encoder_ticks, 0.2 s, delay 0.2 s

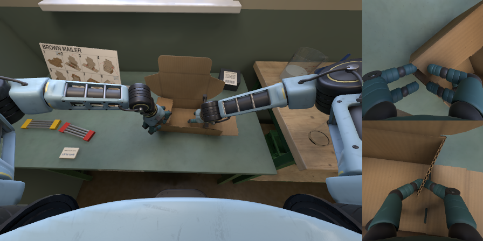R joints 95 28 -127 108 -132 56 8, 499 -107 22, 48 -1 -88, 3 -100 3, 0, tips 21 -4 130, 19 8 130, -19 64 131, -19 -67 125. L joints 93 41 -111 117 -108 63 37, 433 97 73, 20 -12 -97, 71 -67 23, 15, tips 19 15 109, 19 -17 112, -19 -14 109, -19 14 109. Torso joints 695. Base. Head 0 57. Camera 121 1 582, 54 0 -84, 0 -100 0
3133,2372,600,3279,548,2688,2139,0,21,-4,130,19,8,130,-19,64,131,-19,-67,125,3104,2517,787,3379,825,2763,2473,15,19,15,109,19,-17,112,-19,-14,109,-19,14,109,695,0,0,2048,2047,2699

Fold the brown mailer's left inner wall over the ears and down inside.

3116,2374,600,3269,536,2663,2140,0,19,20,114,19,-30,100,-19,62,131,-19,-67,125,3098,2510,788,3362,836,2757,2459,0,18,18,112,19,-5,103,-19,-14,109,-19,14,109,695,0,0,2048,2048,2699
